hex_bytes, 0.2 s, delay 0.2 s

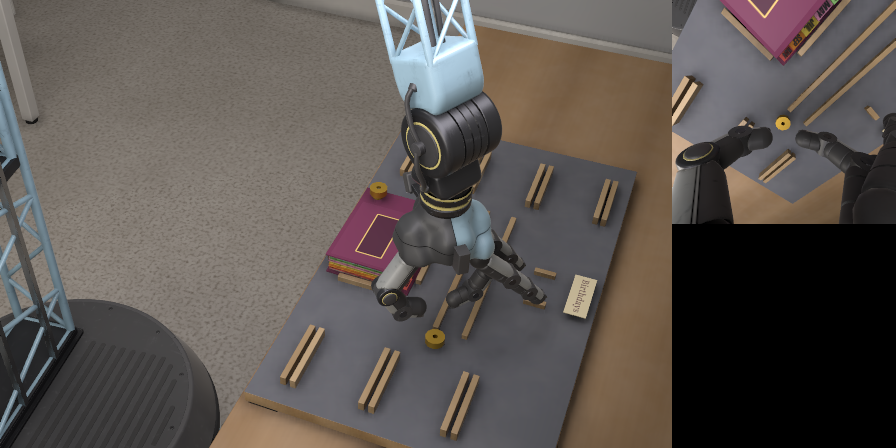R 118 920 857, 0 100 0, 95 0 30, 27, tips 0 -26 158, 30 124 157, 0 24 160, -30 125 157. Camera 1002, -1 67 74, 100 1 0

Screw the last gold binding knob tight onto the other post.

7F57FD82C800800800D13800800800800800800800800800800800800
